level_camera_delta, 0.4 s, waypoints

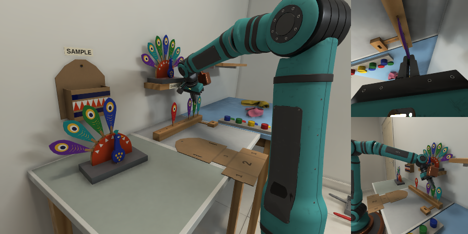R 121 213 1033, 25 83 49, -81 -10 58, 4. Camera 1150, 1 29 96, 100 -4 0

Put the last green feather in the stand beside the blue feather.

R502469499502500502496
